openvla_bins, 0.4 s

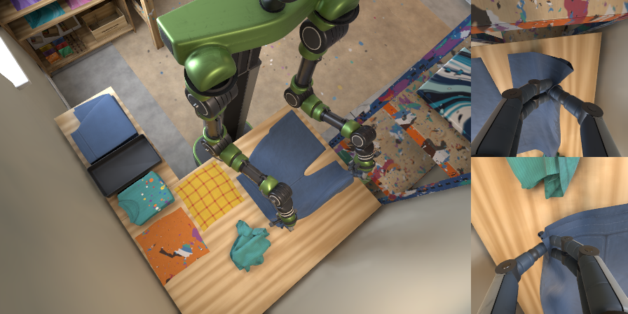R 221 297 1299, 4 43 90, -52 -76 38, 2, tips 0 -11 146, 12 8 146, -12 7 147. L 547 72 1311, 4 43 90, 43 81 -40, 0, tips 0 8 144, 12 -4 146, -12 -4 145. Base. Camera 1399, 7 -30 -95

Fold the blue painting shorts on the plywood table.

125 122 122 124 131 127 0 128 128 128 128 128 128 128 128 128 117 109 116 124 130 128 0 128 128 128 128 128 128 128 128 128 128 128 128
